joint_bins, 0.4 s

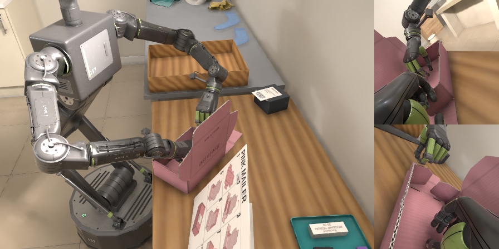R joints 60 47 -81 93 85 -31 -21, 517 -115 810, 11 18 -98, 52 83 21, 19, tips 15 29 124, 21 65 125, 4 61 125, -13 59 122, -28 62 109. L joints 64 38 -76 81 113 -56 -64, 493 75 838, -1 -21 -98, 1 98 -21, 12, tips 17 -26 107, 18 -63 108, 6 -44 74, -10 -40 66, -22 -39 60. Torso joints 398. Base. Camera 855 -857 1639, -33 71 -62, 92 39 -3

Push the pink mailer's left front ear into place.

128 128 128 128 128 128 128 12 128 133 128 128 124 128 128 123 128 128 124 128 128 123 128 128 128 128 129 128 128 129 6 129 124 128 129 133 128 128 128 128 128 128 128 128 128 128 128 128 128 128
